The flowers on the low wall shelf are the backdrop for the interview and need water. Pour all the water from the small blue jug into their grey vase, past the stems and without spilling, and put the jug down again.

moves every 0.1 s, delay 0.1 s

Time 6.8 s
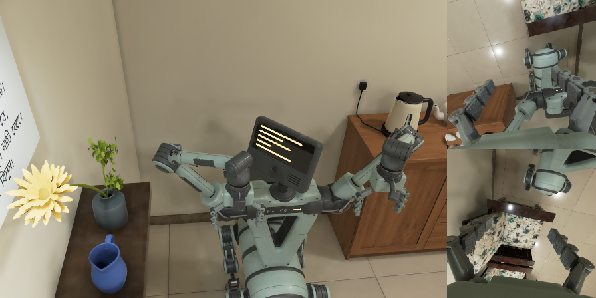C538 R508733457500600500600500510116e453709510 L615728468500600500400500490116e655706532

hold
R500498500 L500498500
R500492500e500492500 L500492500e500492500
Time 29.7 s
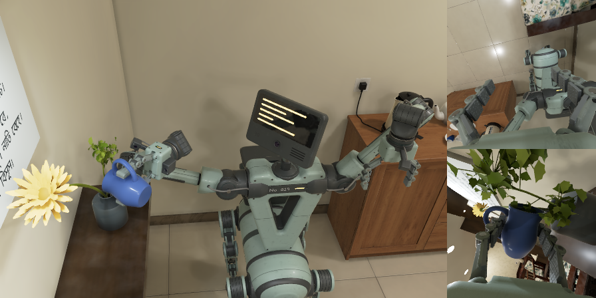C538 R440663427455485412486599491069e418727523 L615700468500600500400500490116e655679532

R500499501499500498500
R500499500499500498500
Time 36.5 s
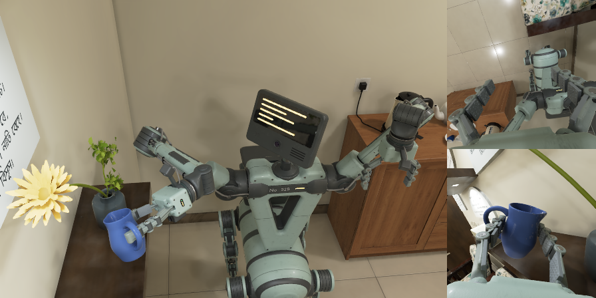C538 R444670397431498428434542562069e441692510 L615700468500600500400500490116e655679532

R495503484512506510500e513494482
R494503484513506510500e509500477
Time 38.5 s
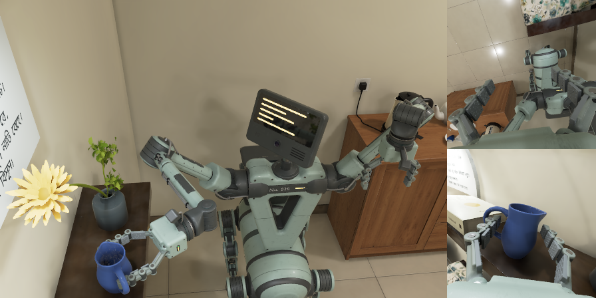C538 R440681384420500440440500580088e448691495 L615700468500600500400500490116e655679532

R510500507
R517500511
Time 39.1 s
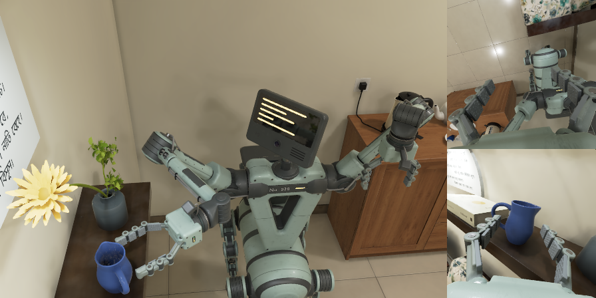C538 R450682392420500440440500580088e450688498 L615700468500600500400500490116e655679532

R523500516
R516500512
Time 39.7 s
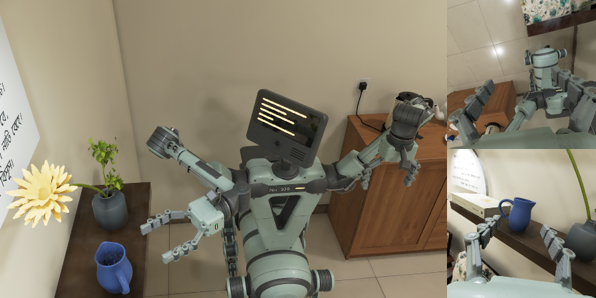C538 R461681400420500440440500580088e453686499 L615700468500600500400500490116e655679532

hold
hold
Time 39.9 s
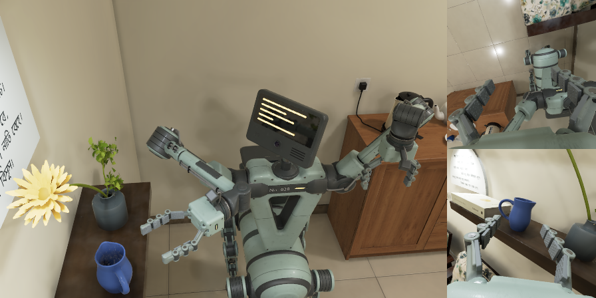C538 R461681400420500440440500580088e453685499 L615700468500600500400500490116e655679532

hold
hold
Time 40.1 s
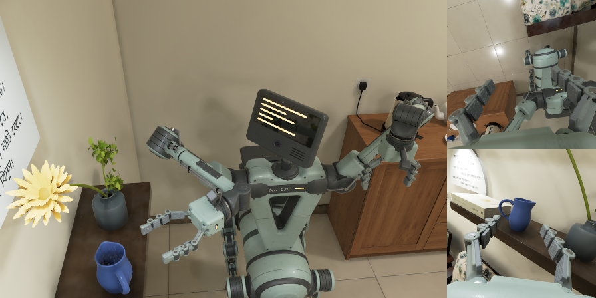C538 R461681400420500440440500580088e453685499 L615700468500600500400500490116e655679532

hold
hold
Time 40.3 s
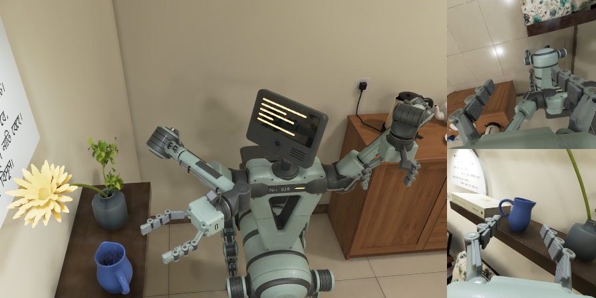C538 R461681400420500440440500580088e453685499 L615700468500600500400500490116e655679532

hold
hold
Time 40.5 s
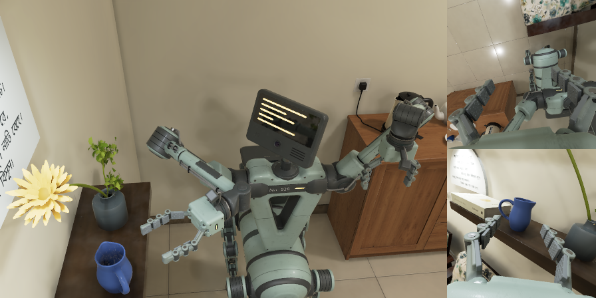C538 R461681400420500440440500580088e453685499 L615700468500600500400500490116e655679532

hold
hold
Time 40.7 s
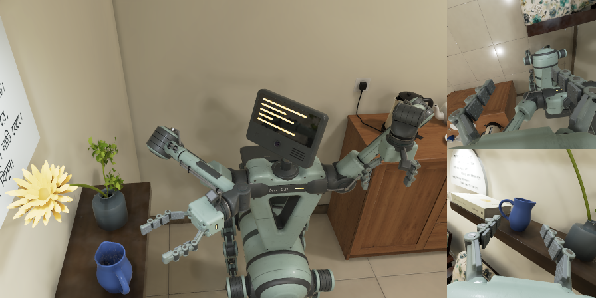C538 R461681400420500440440500580088e453685499 L615700468500600500400500490116e655679532

hold
hold
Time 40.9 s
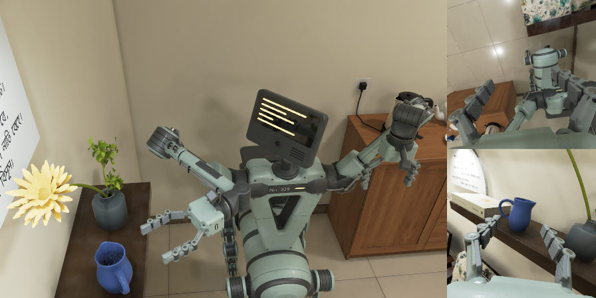C538 R461681400420500440440500580088e453685499 L615700468500600500400500490116e655679532

hold
hold
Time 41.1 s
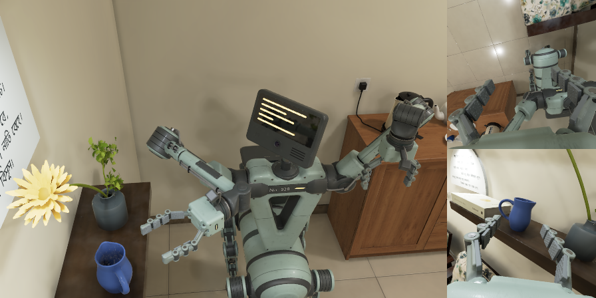C538 R461681400420500440440500580088e453685499 L615700468500600500400500490116e655679532

done
